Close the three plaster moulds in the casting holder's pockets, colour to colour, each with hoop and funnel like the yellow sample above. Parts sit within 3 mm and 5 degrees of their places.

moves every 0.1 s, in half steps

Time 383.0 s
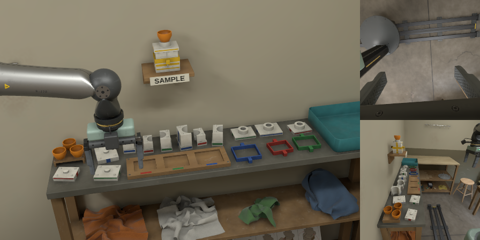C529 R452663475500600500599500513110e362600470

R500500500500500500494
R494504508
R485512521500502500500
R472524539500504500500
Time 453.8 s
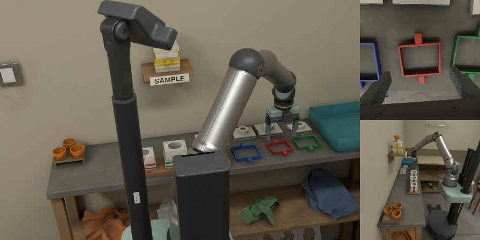C529 R585725600500600500597500523094e542622535

R500554510
R499544504500502500500
R500534503
R500524500
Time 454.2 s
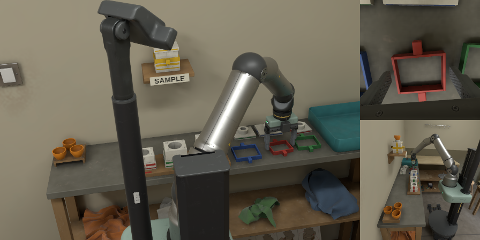C529 R585736602500600500598500522094e545627539

R500510500
hold
hold
R500500500500500500478
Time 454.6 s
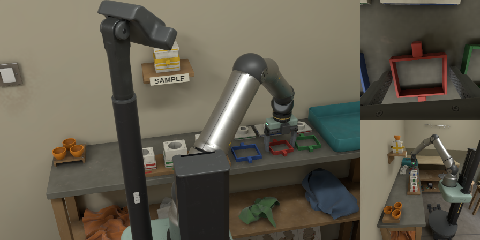C529 R585737602500600500598500522094e545627539

hold
hold
hold
R498492499
R494476498
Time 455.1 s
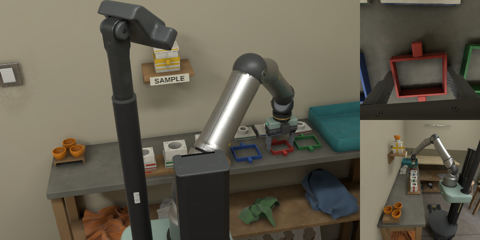C529 R585736602500600500598500522081e545627539

R480460497
R455450497
R435440494500502500500
R421430492
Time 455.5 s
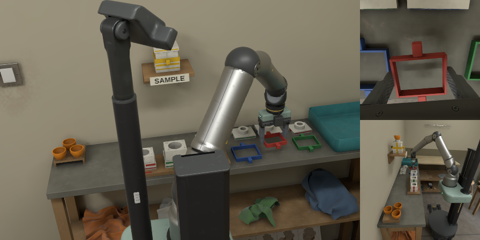C529 R576726601500600500598500522081e537619534

R411430489500502500500
R404438489499502502500
R398448487499502502500
R393462486
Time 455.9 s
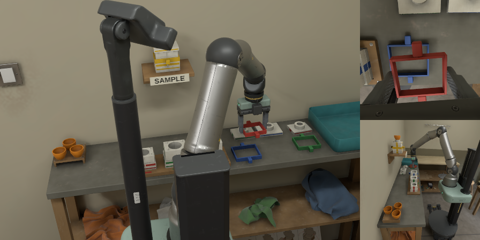C529 R555712598500600500598500520081e524609526

R389474486500502500500
R386488483
R387496482499502502500
R387498482499502502500
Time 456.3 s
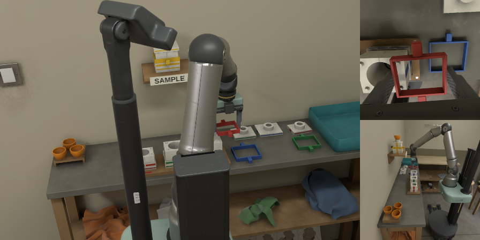C529 R530708595500600500598500519081e512604518

R386498483
R386500483500502500500
R386500483
R386498483
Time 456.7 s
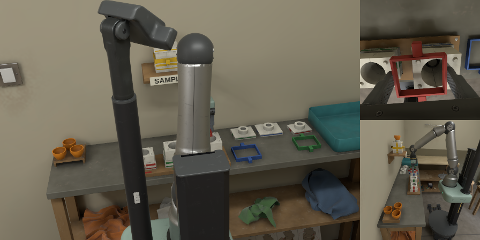C529 R505708591501600500599499517081e505602514

R384500482499502502500
R385502481
R387506479
R389514476
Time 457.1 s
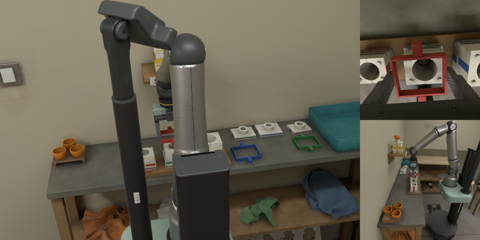C529 R479709587500600500599500516081e499601513

R398520477500502500500
R411522477
R430520481500502503500e491506519
R453516486
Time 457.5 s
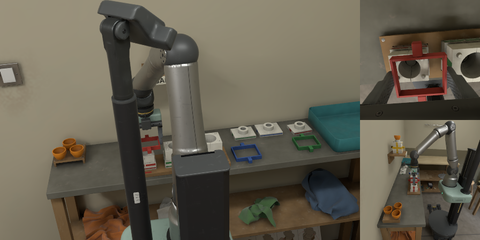C529 R461713582501600500599499515081e495602517

R474512491
R488506496500500500500
hold
hold
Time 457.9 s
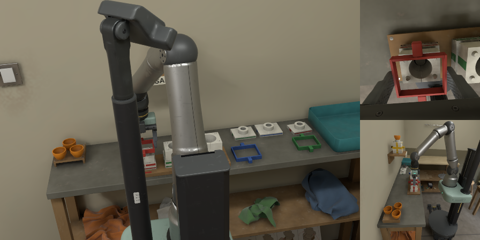C529 R456715580500600500599500515081e495603518

R500498500
R500504500
R502514501
R500520503498502499500
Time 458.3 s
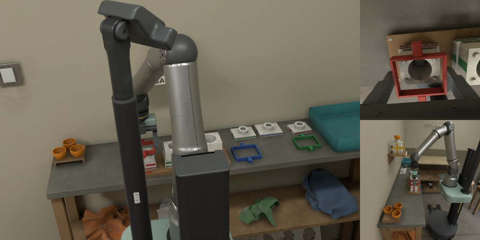C529 R457717581500600500599500514081e495603519

R500522503
R500526500500500500500
R501530498
R500532500
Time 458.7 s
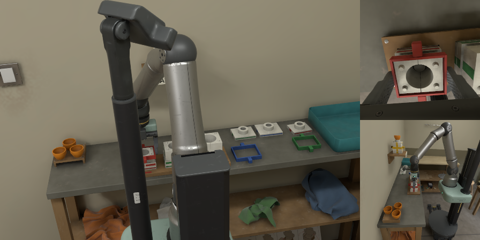C529 R457723581500600499599500514081e494605523

R499526502
R500518500
hold
hold
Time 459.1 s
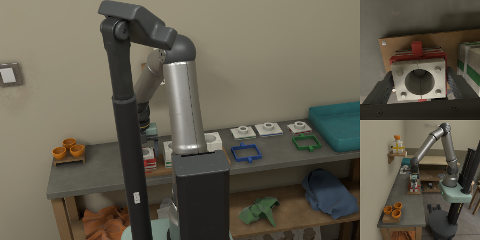C529 R456726581500600500599500514081e494606526

hold
R500500500
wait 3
R500500500500500500521
hold
hold
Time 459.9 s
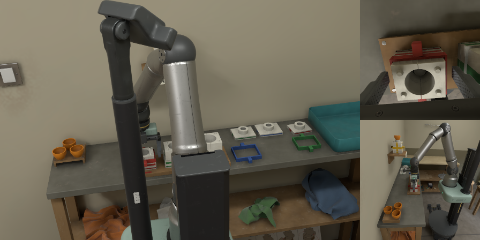C529 R456726581500600500599500514102e494606526

hold
R500496500
R500480500
R505460504
R519442511
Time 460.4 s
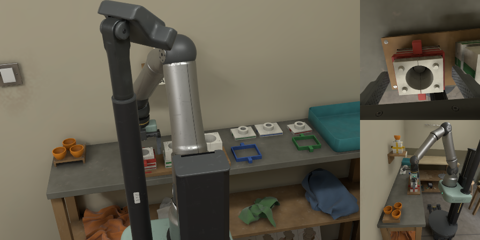C529 R457721581500600500599500514102e494605523

R539432518
R563438522
R585454523500502500500
R602478523
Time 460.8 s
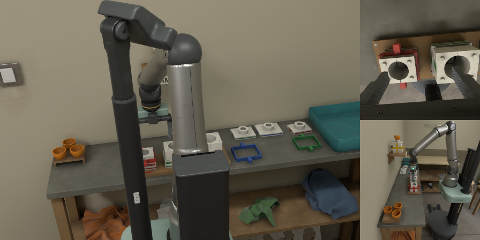C529 R470708586500600500599500513102e498602514

R613496518
R617504519
R619502517
R617502516
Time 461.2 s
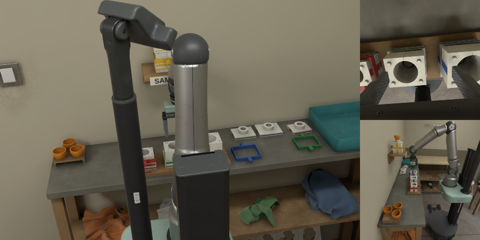C529 R496708590500600500599500513102e503602513

R616502518
R616502518501502498500
R616504518
R616502518
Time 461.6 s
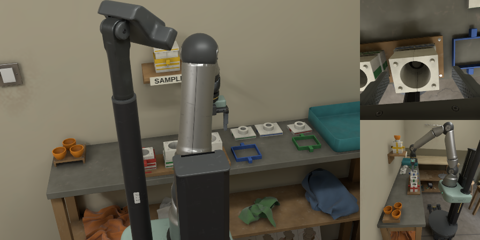C529 R521708594500600500599500512102e509603517

R616502518500502500500
R617504516
R617504516e553522529
R616504518e554524527
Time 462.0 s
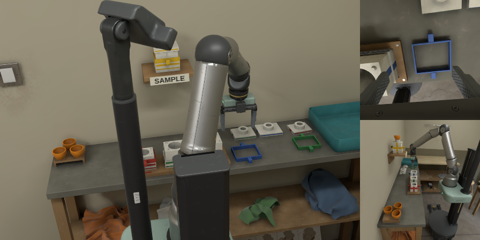C529 R544709597499600500599501511102e519607523

R615506515e553528529
R615510515e555532530
R617510513500502497500e558536530
R617512513
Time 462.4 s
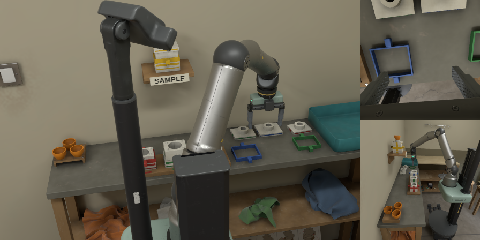C529 R573711601500600499599500511102e532614530

R615514512
R615516512
R612516513
R599516510
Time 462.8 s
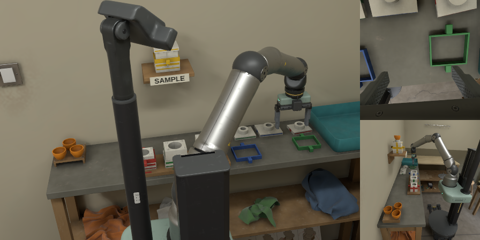C529 R599714604500600499599500511102e546626536

R581514507
R556510504
R535506503
R516502502
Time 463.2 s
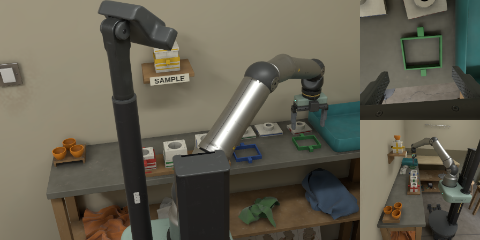C529 R612716605500600499599500511102e554634540

hold
hold
R499516504
R500534507502502501500
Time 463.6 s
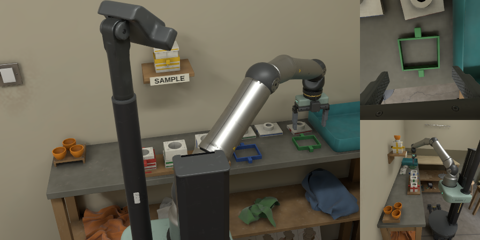C529 R612718605501600500599499511102e554635540

R499552512
R498560513
R498560513
R500550507
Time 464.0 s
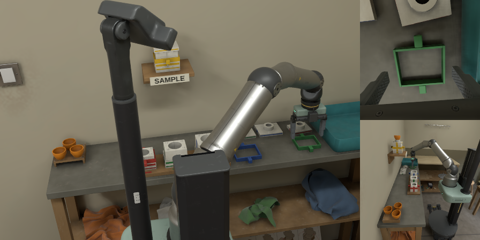C529 R612730608500600500600500510102e556641543

R500540503
R500532500
R500516500
hold
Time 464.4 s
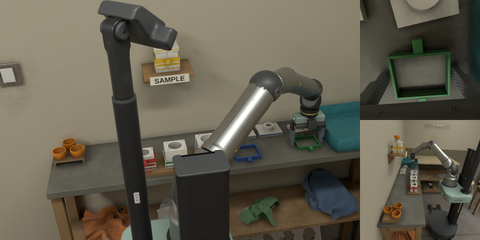C529 R612737608500600500600500510102e557643545

hold
R500500500
R500500500500500500478
hold
hold
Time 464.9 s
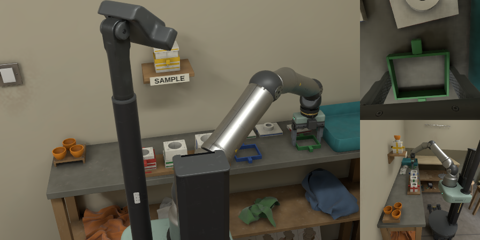C529 R612737608500600500600500510089e557643545

hold
R498498499
R493484500
R484466498
R456454495
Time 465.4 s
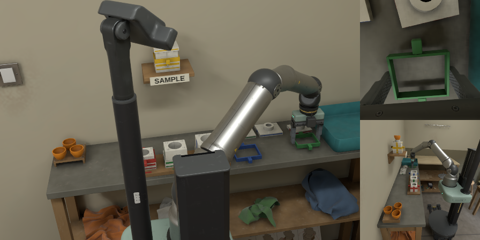C529 R611733608500600500600500510089e556641544

R429452492
R407452489500498500500
R394456482499498502500
R387460479499498502500
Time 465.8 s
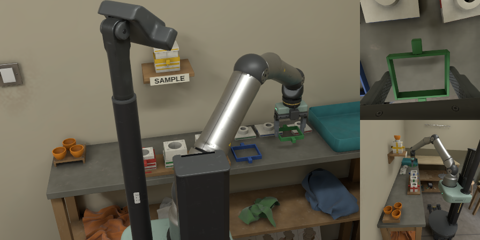C529 R591723605500600501599500511089e544626538

R384464479
R382468478
R382468478499498502500
R385468478
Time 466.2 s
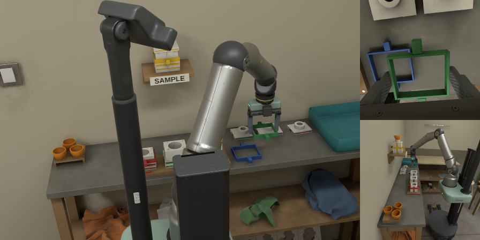C529 R565715600500600501599500512089e528613530

R384468479
R384466479
R384466479500498500500
R382470478
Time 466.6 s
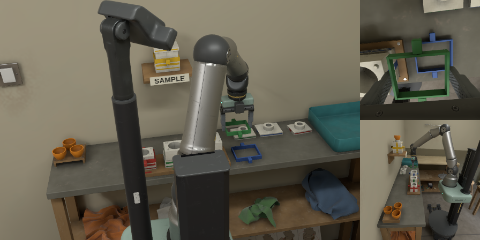C529 R540708596500600501599500512089e515605520

R382476478
R382484478
R382494478499498502500
R381508480
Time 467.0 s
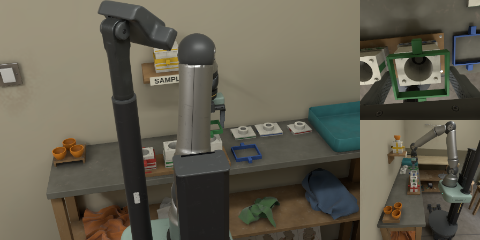C529 R513705591500600501599500513089e505601512

R384518479
R395524480
R413528483
R438524490
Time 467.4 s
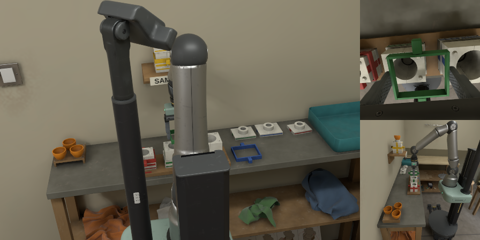C529 R491710587500600500599500513089e501601511

R460518493
R482508497
R494502501
hold
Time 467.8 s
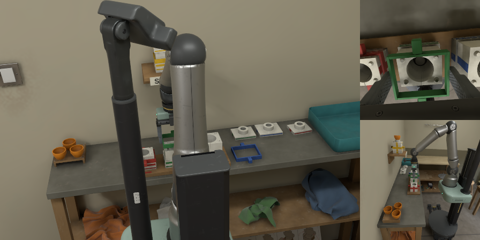C529 R485712586500600500599500513089e500601513

hold
R501510498
R502522497
R501528498e510506520
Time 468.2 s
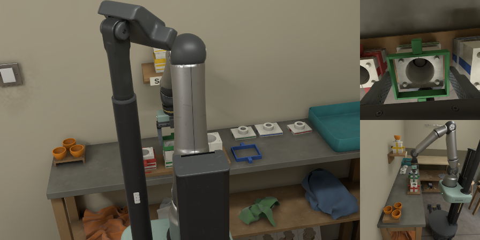C529 R485715585500600500599500514089e500602514

R500530500
R500536500
R500542500500498500500
R500538500
